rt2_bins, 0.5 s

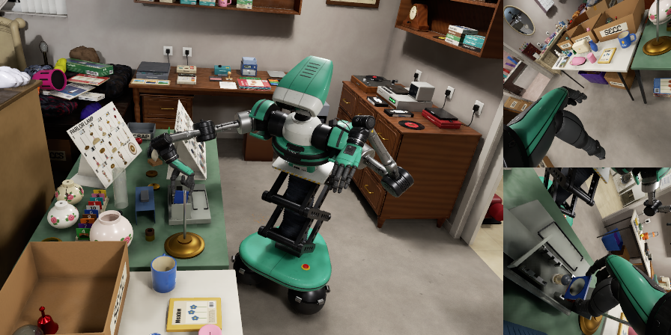R 643 -250 855, 34 14 -93, -68 72 -14, 32, tips 15 15 124, 15 79 126, 7 45 63, -10 43 56, -22 41 51. L 483 324 1048, 1 0 -100, -100 -1 -1, 96, tips 15 12 123, 21 -106 124, 4 -106 125, -13 -107 122, -28 -104 102. Base. Camera 1691 652 1701, -77 -44 -46, -53 85 8

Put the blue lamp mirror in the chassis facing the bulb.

0 129 127 118 138 137 128 210 128 128 128 128 128 128 128 128 128 128 128 128 128 128 128 128 128 128 128 128 128 0 128 128 128 128 128 128 128 128 128 128 128 128 128 128 128 128 128 128
